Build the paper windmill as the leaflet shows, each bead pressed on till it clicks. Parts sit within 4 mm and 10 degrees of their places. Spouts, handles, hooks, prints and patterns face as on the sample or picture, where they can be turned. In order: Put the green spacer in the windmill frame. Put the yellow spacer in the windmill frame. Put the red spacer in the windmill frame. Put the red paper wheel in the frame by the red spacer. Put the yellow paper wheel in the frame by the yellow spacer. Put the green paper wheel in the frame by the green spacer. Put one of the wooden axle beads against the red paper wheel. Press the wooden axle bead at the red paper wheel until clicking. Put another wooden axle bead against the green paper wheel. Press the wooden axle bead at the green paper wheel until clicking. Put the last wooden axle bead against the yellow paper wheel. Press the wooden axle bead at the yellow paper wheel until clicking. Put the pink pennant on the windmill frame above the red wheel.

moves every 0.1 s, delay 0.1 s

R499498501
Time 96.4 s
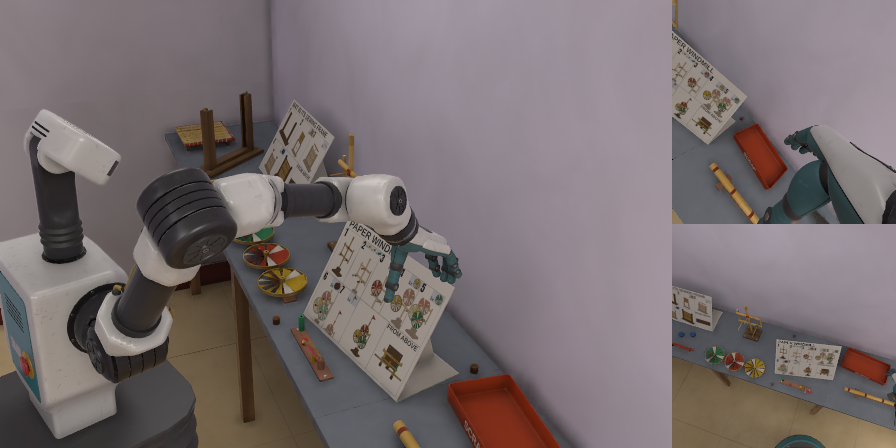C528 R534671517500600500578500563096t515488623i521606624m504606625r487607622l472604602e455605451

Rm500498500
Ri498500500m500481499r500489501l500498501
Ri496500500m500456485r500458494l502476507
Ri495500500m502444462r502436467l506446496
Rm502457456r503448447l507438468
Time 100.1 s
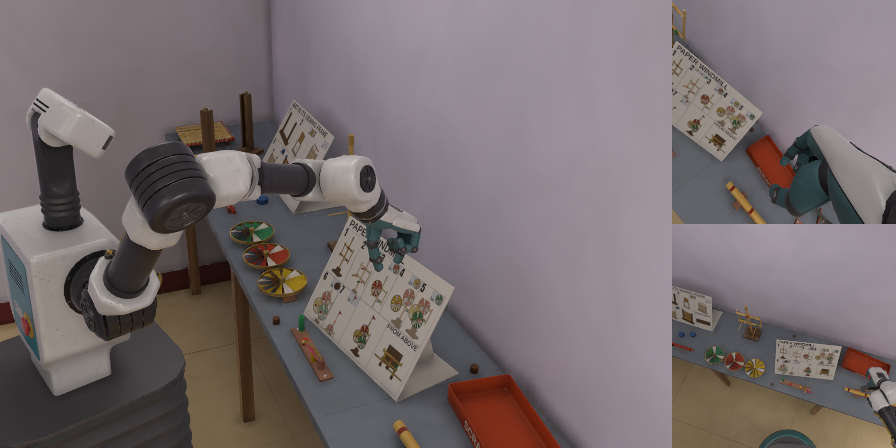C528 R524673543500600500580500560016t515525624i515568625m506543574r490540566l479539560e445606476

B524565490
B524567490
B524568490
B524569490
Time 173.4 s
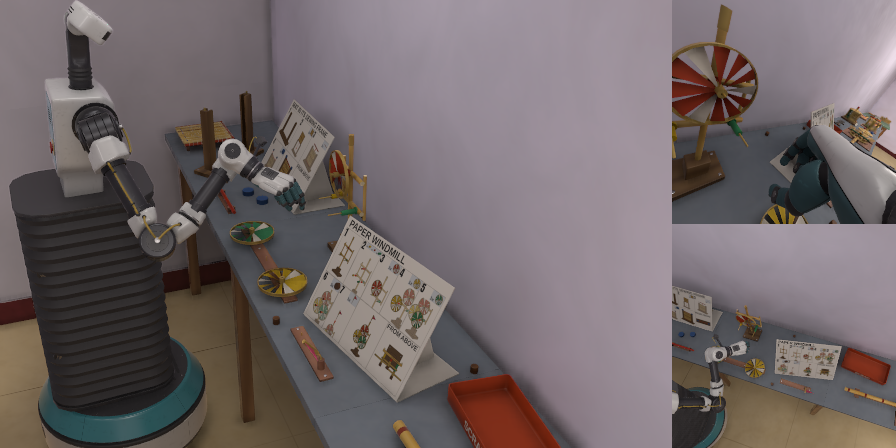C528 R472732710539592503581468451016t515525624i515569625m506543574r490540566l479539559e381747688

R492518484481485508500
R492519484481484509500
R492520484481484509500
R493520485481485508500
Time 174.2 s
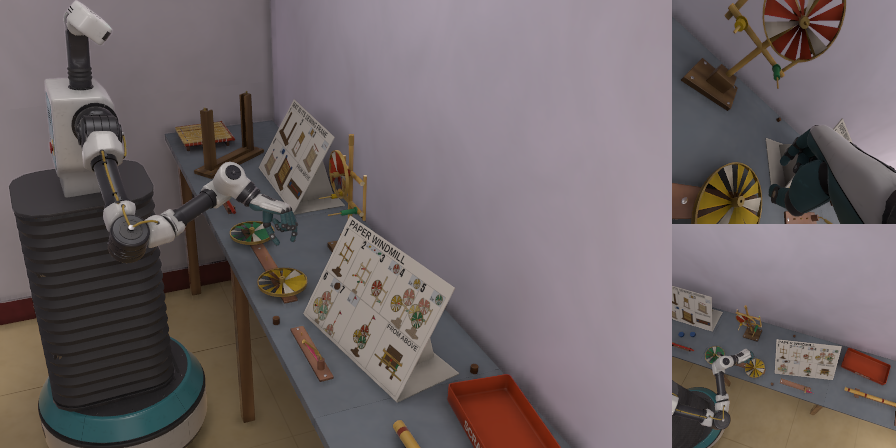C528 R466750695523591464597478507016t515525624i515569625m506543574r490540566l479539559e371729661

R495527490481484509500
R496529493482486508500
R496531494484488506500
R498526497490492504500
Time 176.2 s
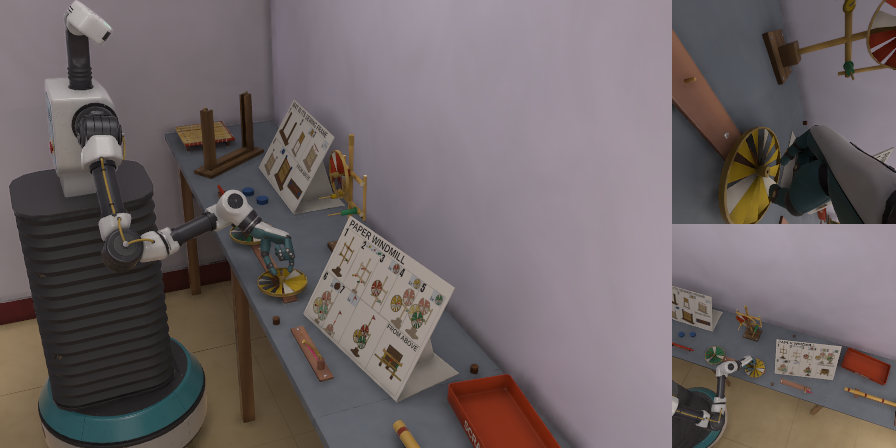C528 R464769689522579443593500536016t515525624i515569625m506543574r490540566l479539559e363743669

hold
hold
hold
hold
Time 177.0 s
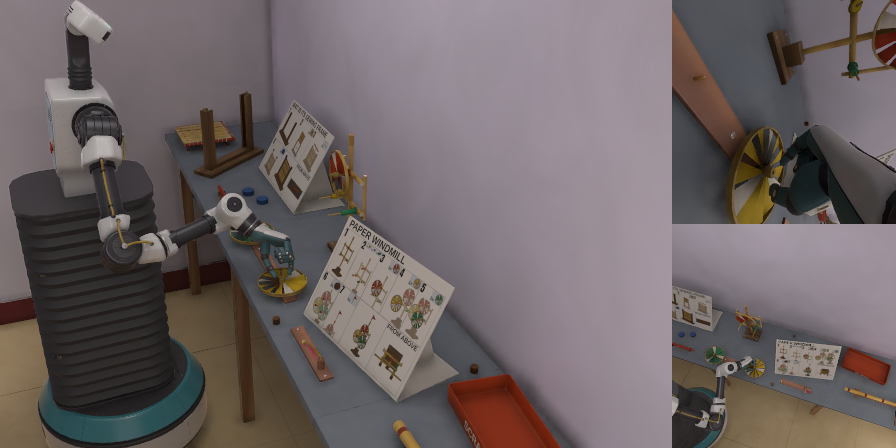C528 R464772690523578442593500537014t515527624i515567625m506543574r490540566l479539559e361744671

R500507501t500505499i500497499m500500499
Rt500500501i500500501m500500501
Rt500503499i500497499m500500499
Rt501506499i501494499m500500497r500500497l500500498
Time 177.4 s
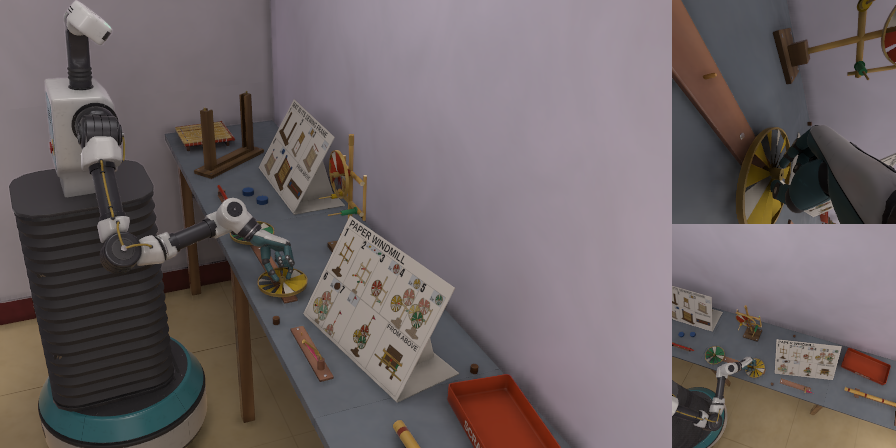C528 R464775690523578442593500537009t515530624i515565625m506543574r490540566l479539559e360747673

hold
Rt500505499m500500497r500500497l501500497
Rt500503499m500500497r500500497l501500497
Rt500503499i500496499m500500497r500500497
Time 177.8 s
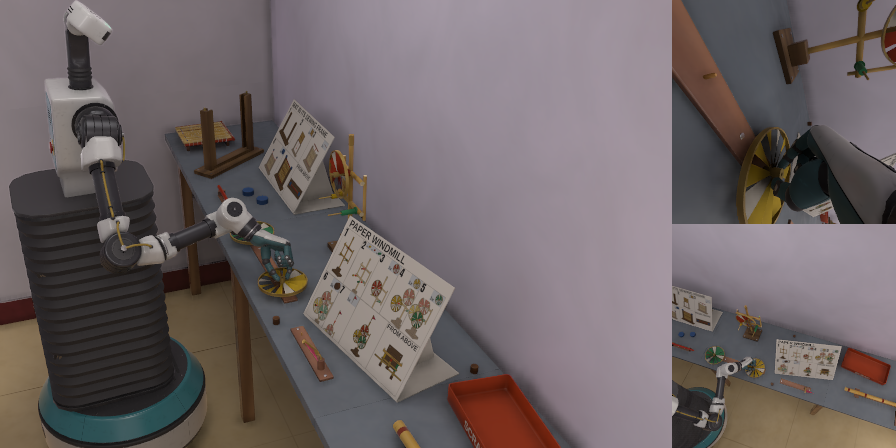C528 R464775690523578442593500537004t515534624i516561624m506543570r490540563l479539557e360747673

Rm500500497r500500497l500500498
Ri500497499m500500497l500501498
Rr500501498
Rt500504499m500501498
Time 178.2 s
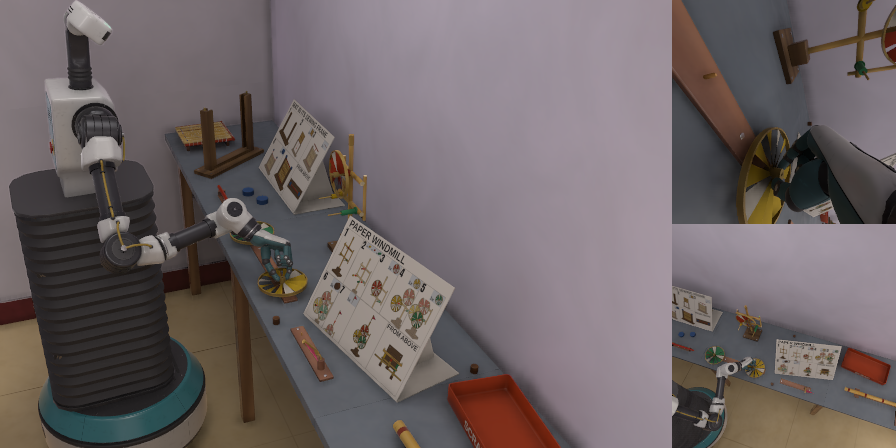C528 R464775690523578442593500537004t515533623i516561624m507543567r490540560l479540554e360747673

Rl500501499
Rr499501499
hold
R499496500
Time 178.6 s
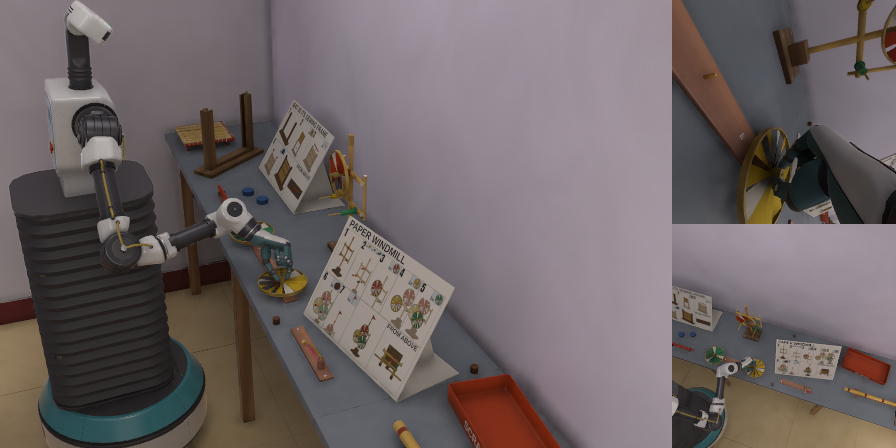C528 R464775690523578442593500537004t515534623i516561624m507544565r490541558l479541553e360747673

R499490500
R500481501501501500500
R500471504506505499500
R500466507512510498500
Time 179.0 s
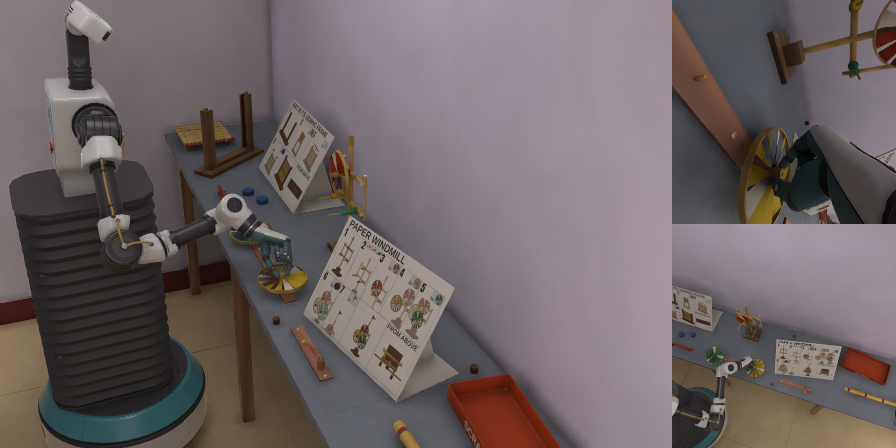C528 R464770690523579443593499536004t515534623i516561624m507544565r490541558l478541553e361744671

R499470509516514497500
R499476510518516496500
R499480512519517496500
R499481513519517496500
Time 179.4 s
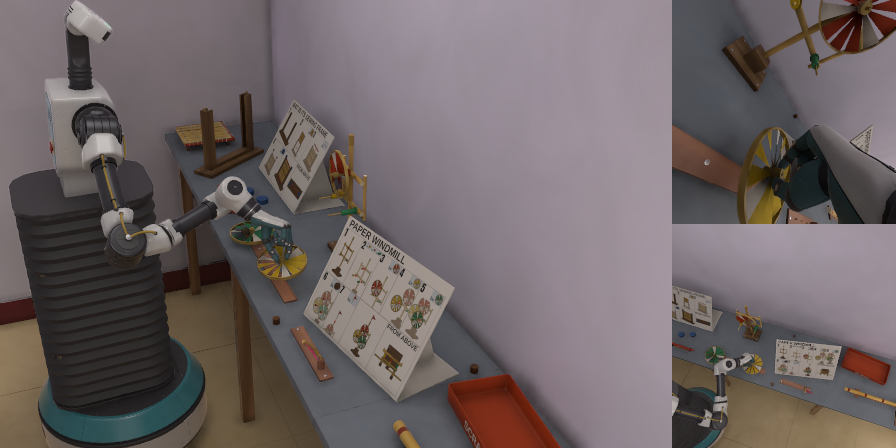C528 R464760693517589458598488515004t515534623i516561624m507544565r490541558l478541553e367737665

R499483514519516497500
R498485515519516497500
R499485517520516497500
R499487517519516497500
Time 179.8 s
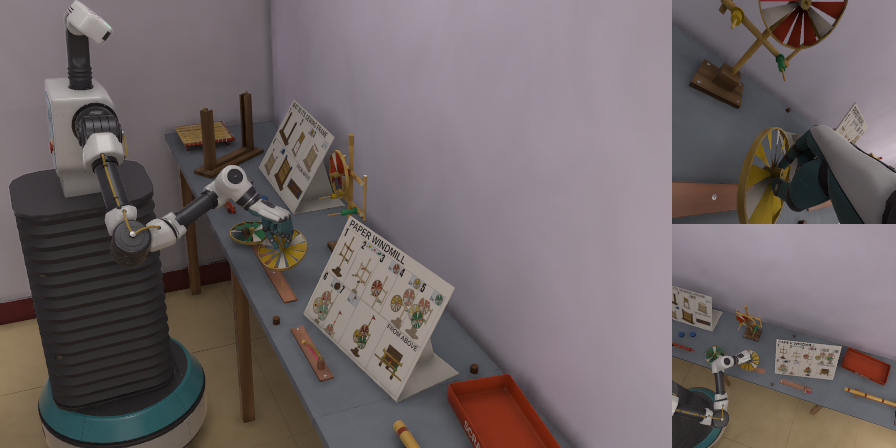C528 R463754700515597480598483489004t515534623i516561624m507544565r490541558l478541553e370735665

R499488518519517497500
R498489518519517497500
R499489518519516497500
R499490518519516497500
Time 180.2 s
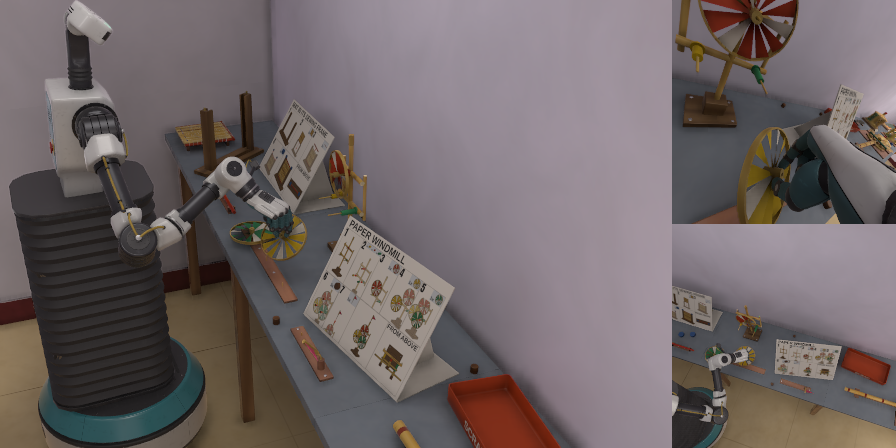C528 R463750707517598503591485462004t515534623i516561624m507544565r490542558l478541553e373739671

R499491519519516497500
R499492519519516497500
R500492519519516497500
R500492519519516498500
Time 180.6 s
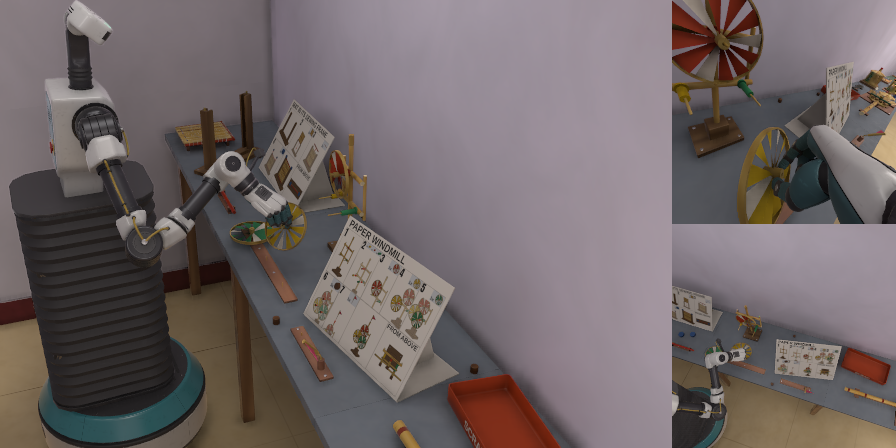C528 R464747715525594525580495440004t515534623i516561624m507544565r490541558l478541553e374745678

R501493520519516498500
R502493520519516498500
R503494520519516498500
R503494521520516498500
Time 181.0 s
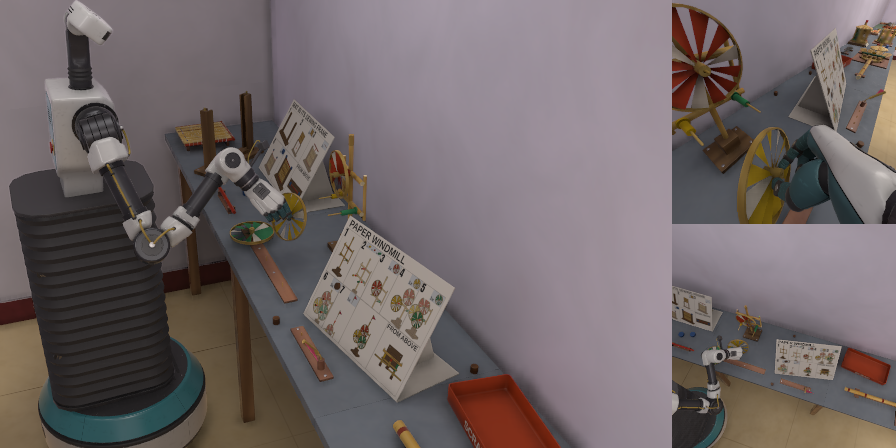C528 R465744724535584542564511424004t515534623i516561624m507544565r490542558l478541553e376751690

R504495520520516498500
R506496519519516498500
R509496519519517499500
R512496519519516499500
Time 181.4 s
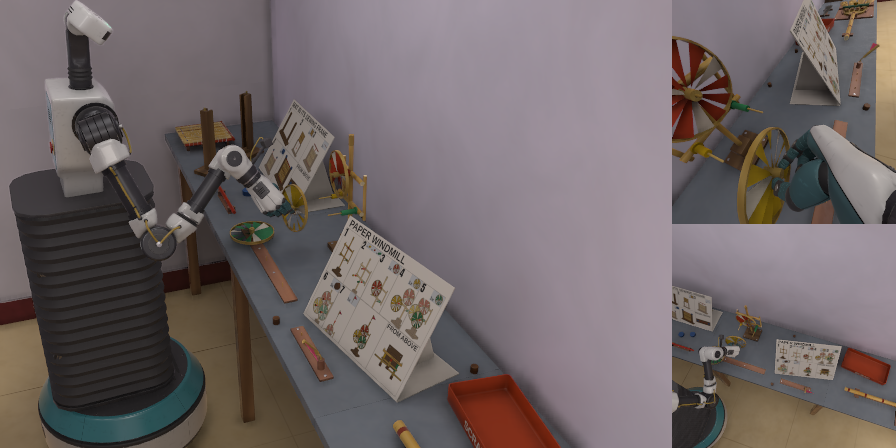C528 R468742732549569554546532417004t515534623i516561624m507544565r490542558l478541553e377755702

R517497519518514499500
R520498518514512499500
R520498515508507500500
R516497510
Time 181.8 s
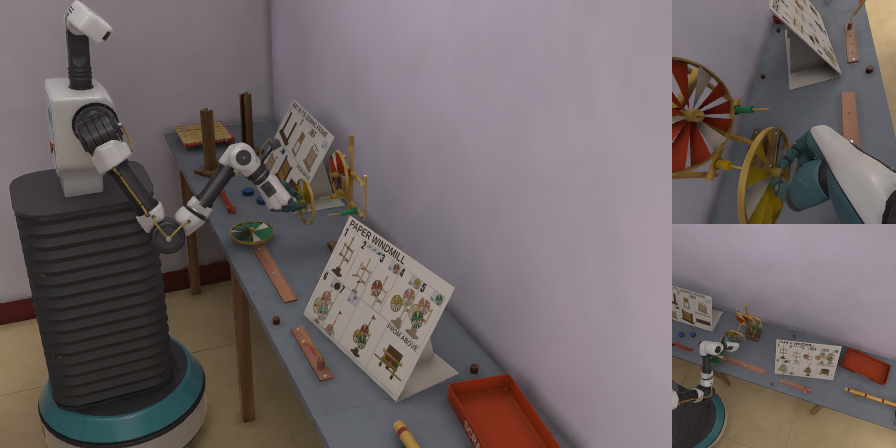C528 R476741739560556557531550419004t515534623i516561624m507544565r490541558l478541553e381756715

R508497504
R501498501500500499500
Rt501503499
hold
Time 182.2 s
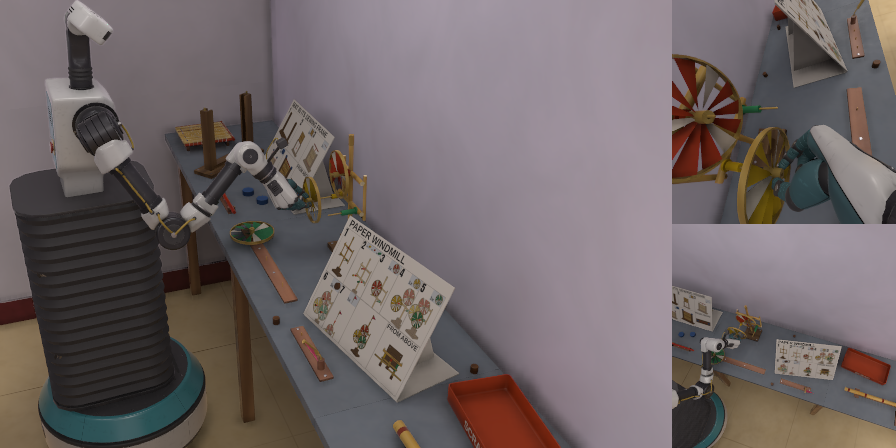C528 R480741741560555558530551419004t515534623i516561624m507544565r490542558l478541553e384755719

hold
hold
hold
hold
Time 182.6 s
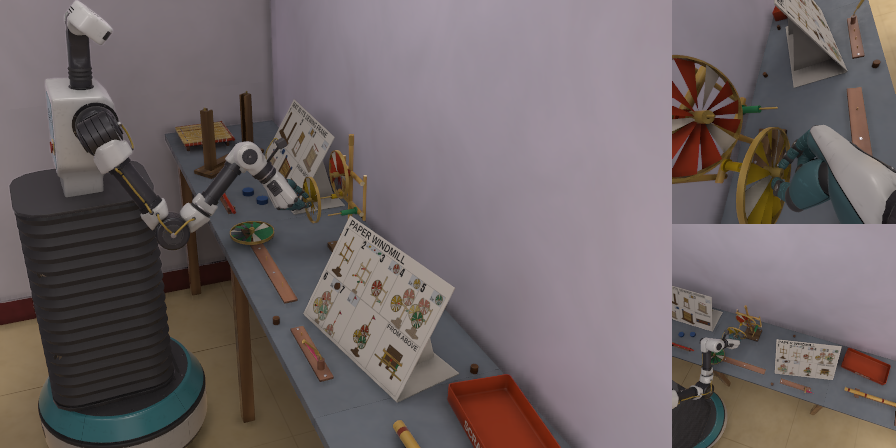C528 R480741741561555558531551419004t516534623i516561624m507544565r490541558l478541553e383755719

hold
hold
hold
hold
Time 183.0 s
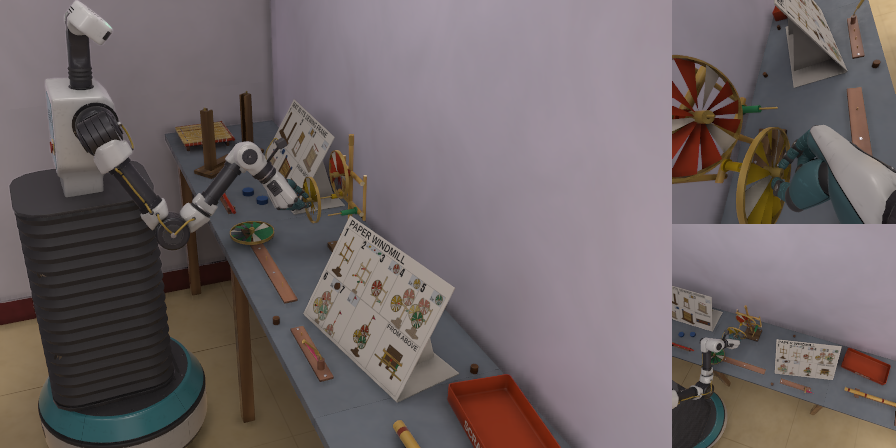C528 R480741741561555558531551419004t516534623i516561624m507544565r490542558l478541553e383755719

hold
hold
Rt500503500
hold
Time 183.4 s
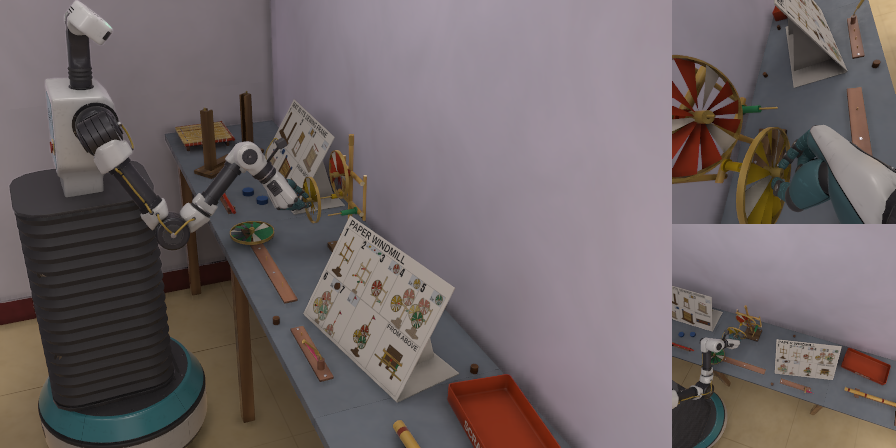C528 R480741741561555558531551419004t516534623i516561624m507544565r490541558l478541553e383755719

R500498501
R502498501501499499500i500496499
R503498502t500504499
R503498502
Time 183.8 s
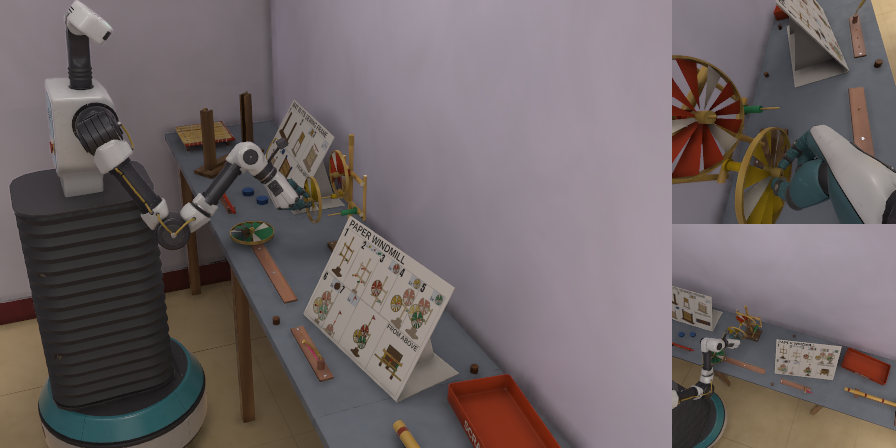C528 R480741741561554558532551420004t515533624i516561624m507544565r490542558l478541553e384755719

R503498503
R503498503t501504499
R502498503
R502498502
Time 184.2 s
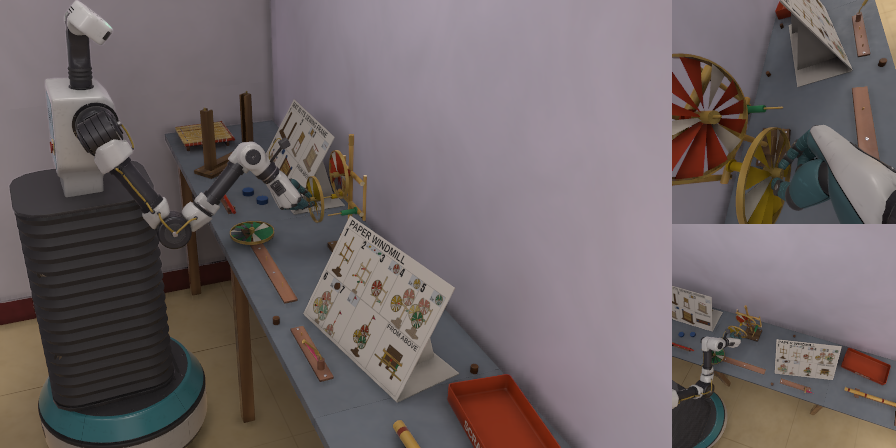C528 R482741742560554559532551420004t515534624i516561624m507544565r490542558l478541553e385755720

R502498502
hold
R499498501
hold
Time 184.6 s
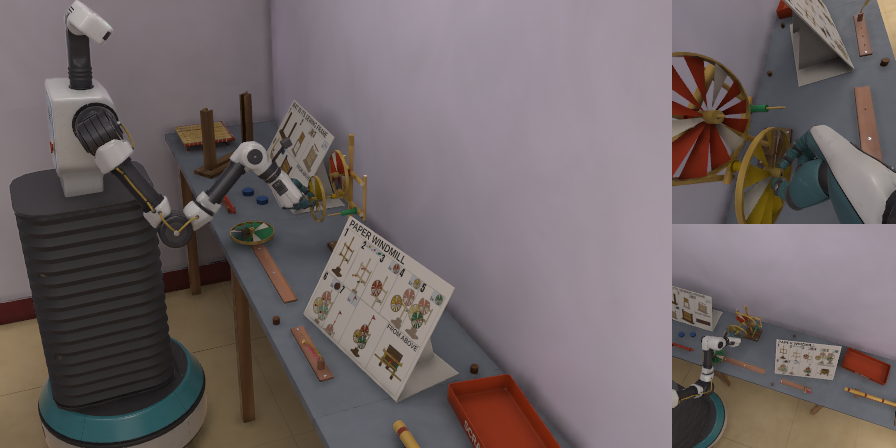C528 R483741742560554559532551420004t516534624i516561624m507544565r490542558l478541553e385754721

hold
hold
hold
R498498500
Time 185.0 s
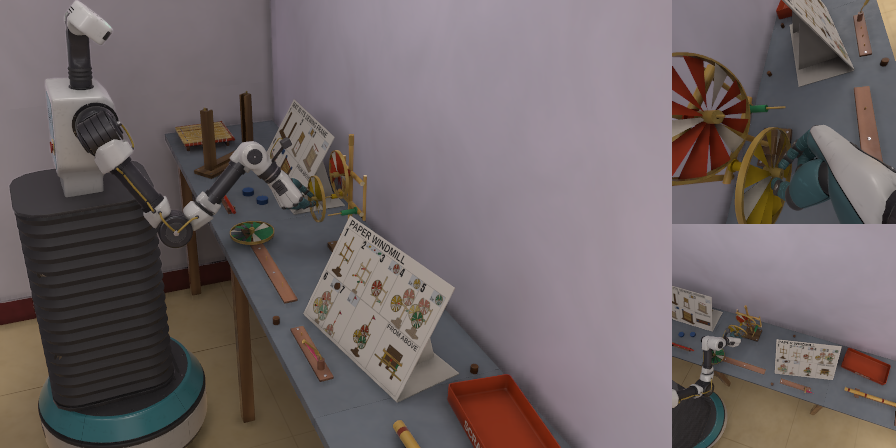C528 R483741742560554559532551420004t516534624i516561624m507544565r490542558l478541553e385754721

hold
hold
hold
R502498502
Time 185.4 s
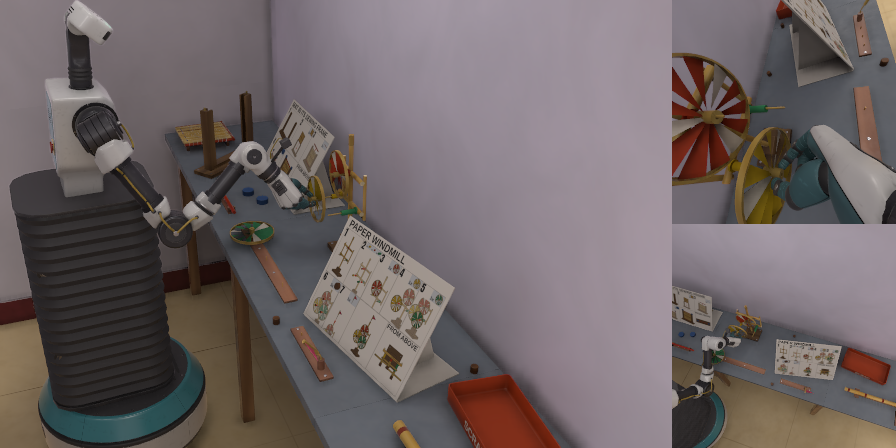C528 R483741742560554559532551420004t516534624i516561624m507544565r490541558l478541553e385754720

R507498504t500506498i501495499r500501499
R513498507m500500499l500500499
R516499508t500506498i501494499r500501498l500501499
R515498507m500500498
